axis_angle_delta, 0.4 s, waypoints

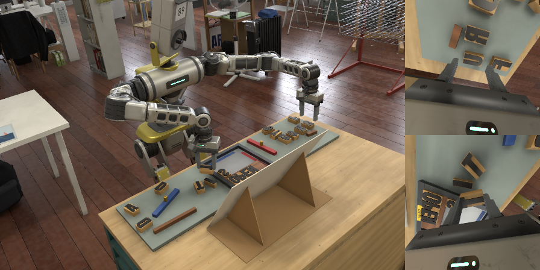R 443 -125 84, -1 -1 -100, -80 -60 1, 50. L 457 450 74, 0 -1 -100, -100 -3 0, 64. Base. Camera 1405 -774 904, -71 48 -51, 60 79 -10

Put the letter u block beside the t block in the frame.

right position: 2.5 8.4 -0.6; rotation: 0.00 -0.01 -1.00 34.3; gripper: 4.2
left position: 0.0 0.0 0.0; rotation: 0.30 0.30 0.90 0.1
base: 0.0 0.0 0.0
